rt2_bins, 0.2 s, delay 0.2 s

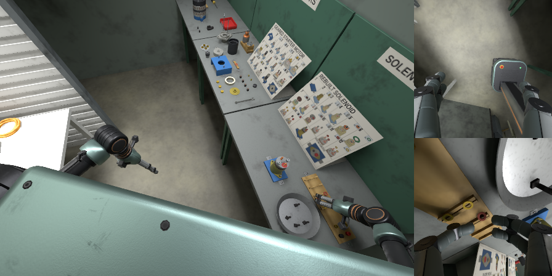R 397 -463 837, 42 26 -87, -9 97 25, 26, tips 0 -22 130, 12 21 131, -12 21 131. L 293 359 980, 0 0 -100, 0 -100 0, 126, tips 0 75 145, 12 -74 147, -12 -74 147. Base. Camera 116 16 1660, 49 12 -86, 25 -97 0

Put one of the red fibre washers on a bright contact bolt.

0 132 129 120 127 119 126 203 128 128 128 128 128 128 128 128 128 128 128 128 128 128 128 0 128 128 128 128 128 128 128 128 128 128 128 128
